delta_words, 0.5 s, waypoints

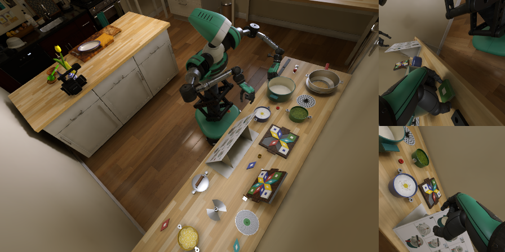R 202 1014 825, -19 89 -41, 91 0 -42, 28, tips 15 17 124, 15 77 125, 6 44 74, -10 40 66, -21 39 60. L 509 1243 1225, 24 91 -33, 81 0 58, 35, tips 15 -12 124, 15 -82 125, 6 -43 74, -10 -41 66, -22 -39 59. Base. Camera 1260, -16 82 55, 98 19 0

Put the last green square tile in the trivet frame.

R right 0 open 1t500500500i500501500m500501500r500500500l500500500 L right 0 close 20t500495500i500507500m500500500r500500500l500499500 B500500500
